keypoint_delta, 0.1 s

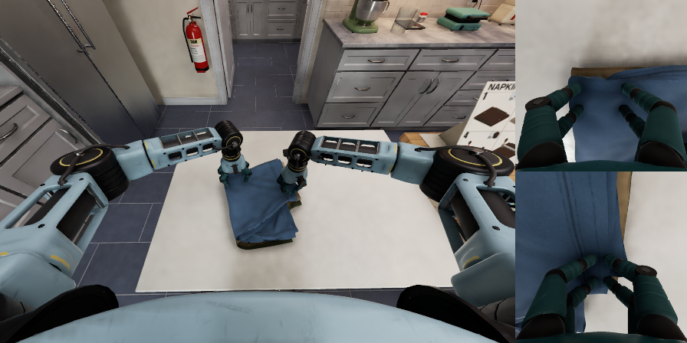R 124 570 333, 0 100 0, 95 0 31, 7, tips 19 -13 131, 19 10 130, -19 11 130, -19 -11 131. L -86 565 373, 0 100 0, 95 0 30, 52, tips 19 35 130, 19 -34 131, -19 -34 131, -19 35 131. Base. Head 0 54. Camera 622, 0 81 58, 100 0 0

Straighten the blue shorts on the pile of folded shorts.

R504502502496499498505499501t500500500i500502501m500501500r500500500 L499504500507500501498501498t500501500i500500500m500501501r500500500 B500500500 E499500
